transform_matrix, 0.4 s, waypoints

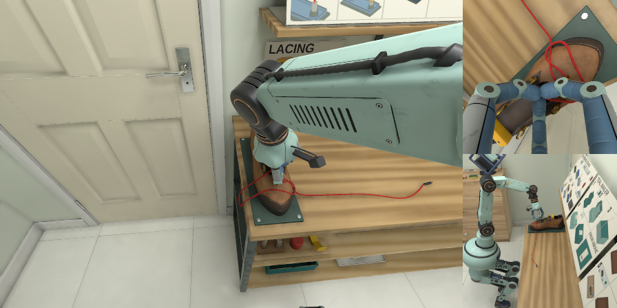R 413 56 917, 22 -31 -92, -23 90 -36, 2, tips 0 -7 131, 8 4 133, -9 4 133. Base. Head -5 46. Camera 92 203 1305, 70 -6 -72, -8 -100 0
matrix: -0.949 -0.229 0.218 0.413 -0.290 0.904 -0.313 0.056 -0.126 -0.361 -0.924 0.917; gripper: 0.002; thumb: 0.000 -0.007 0.131; index: 0.008 0.004 0.133; middle: -0.009 0.004 0.133
base: 0.000 0.000 0.000
head: -0.082 0.799

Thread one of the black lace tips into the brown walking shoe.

matrix: -0.952 -0.188 0.243 0.417 -0.282 0.849 -0.447 0.044 -0.122 -0.494 -0.861 0.917; gripper: 0.000; index: 0.005 0.003 0.130; middle: -0.005 0.003 0.130
head: -0.085 0.799
